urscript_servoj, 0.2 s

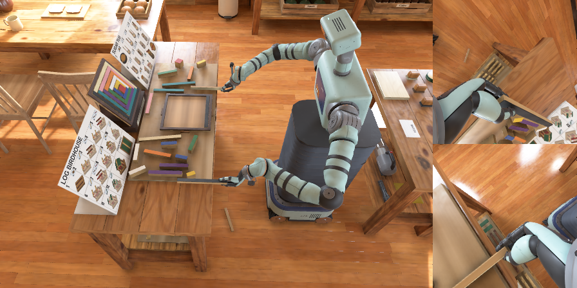R joints 45 51 -42 101 69 -110 -105, 563 -300 821, 85 -12 -52, -53 -30 -80, 0, tips -1 39 101, 18 40 105, 3 48 106. L joints 27 76 -37 115 35 -53 -99, 556 366 888, 100 0 -1, 1 0 100, 3, tips 13 -30 104, 18 -49 106, 4 -42 103. Torso joints 219. Base. Camera 548 1028 2048, 2 -60 -80, -100 -3 -1
servoj([0.7769, 0.8836, -0.7355, 1.7627, 1.2087, -1.9123, -1.8306]) # right
rq_move(255) # right
set_thumb([-0.001, 0.039, 0.101]) # right
set_index([0.018, 0.040, 0.105]) # right
set_middle([0.003, 0.048, 0.106]) # right
servoj([0.4735, 1.3238, -0.6518, 2.0138, 0.6149, -0.9236, -1.7302]) # left
rq_move(246) # left
set_thumb([0.013, -0.030, 0.104]) # left
set_index([0.018, -0.049, 0.106]) # left
set_middle([0.004, -0.042, 0.103]) # left
set_torso([0.219])
set_base([0.000, 0.000, 0.0000])

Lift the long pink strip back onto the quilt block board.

servoj([0.7767, 0.8835, -0.7354, 1.7629, 1.2079, -1.9116, -1.8308]) # right
set_thumb([0.022, 0.054, 0.096]) # right
set_index([0.016, 0.026, 0.098]) # right
set_middle([0.004, 0.039, 0.102]) # right
servoj([0.4732, 1.3239, -0.6514, 2.0137, 0.6153, -0.9233, -1.7294]) # left
rq_move(255) # left
set_thumb([0.019, -0.050, 0.096]) # left
set_index([0.016, -0.027, 0.096]) # left
set_middle([0.004, -0.042, 0.104]) # left
